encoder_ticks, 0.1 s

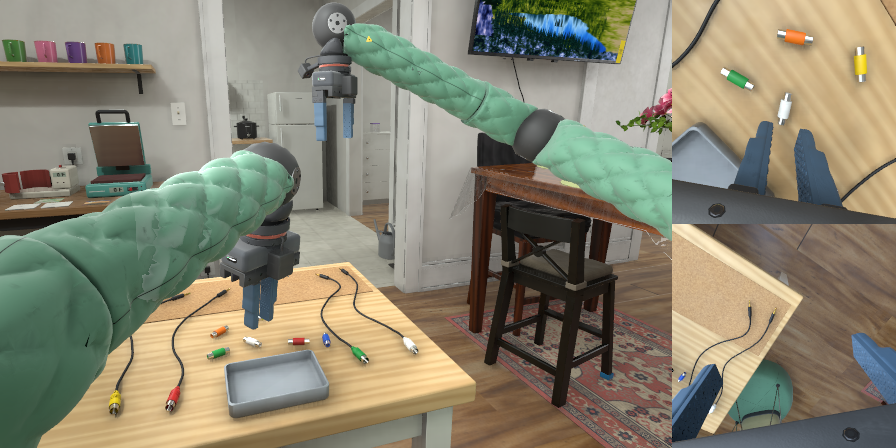R joints 112 49 -82 82 -79 115 -144, 816 -394 1147, 0 0 -100, 0 -100 0, 110. L joints 97 27 -86 103 90 -93 -111, 755 -29 903, 14 -2 -99, -13 -99 0, 20. Torso joints 446. Camera 386 432 1186, 45 -86 -25, -89 -46 -1
3317,2608,1117,2982,1152,3362,415,110,3153,2351,1074,3218,3070,991,783,20,446

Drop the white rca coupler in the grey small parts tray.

3317,2608,1117,2982,1152,3362,415,110,3142,2350,1068,3206,3058,998,778,20,446
